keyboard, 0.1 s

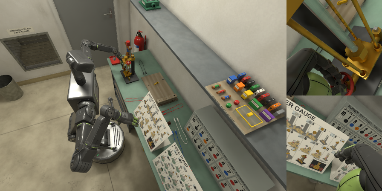R -66 908 456, 0 100 -1, 98 1 19, 96, tips 15 -12 123, 21 106 124, 4 106 125, -13 107 122, -28 104 102. L -166 1200 1319, -1 100 0, -100 -1 10, 9, tips 22 -32 124, 23 -57 127, 5 -54 124, -10 -43 56, -22 -42 50. Base. Camera 2114, 3 80 60, 100 -4 0

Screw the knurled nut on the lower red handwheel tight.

R> s1 L> z10 thumb 0 3 -1 index 0 -6 -1 middle 0 -6 0 ring 0 0 1
